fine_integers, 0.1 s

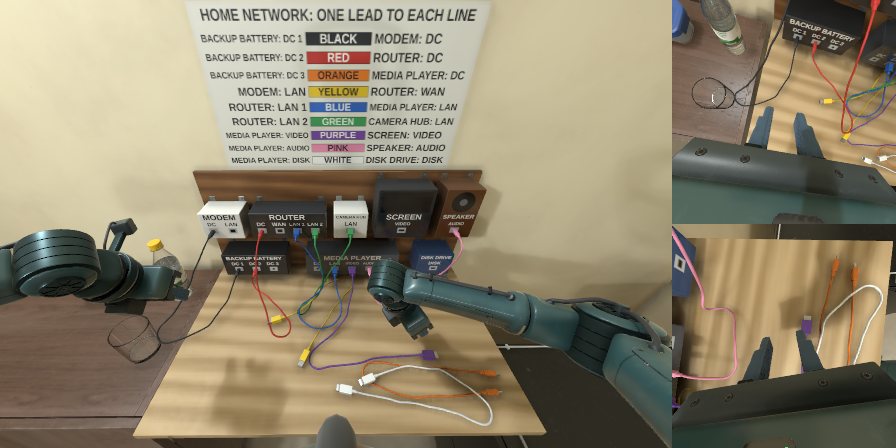R 440 -188 89, 16 -47 -87, -95 -32 0, 34. L 416 318 219, 49 0 -87, 2 -100 0, 30. Base. Head 0 34. Camera 118 0 588, 83 0 -56, 0 -100 0
43990,-18826,8932,22597,-16164,6049,3393,41613,31800,21866,-30398,-245,-7908,2993,0,0,0,13,5980

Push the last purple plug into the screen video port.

42683,-20404,7332,21071,-17728,5644,3393,41615,31809,21849,-30399,-248,-7904,2993,-5,1,1,13,5972
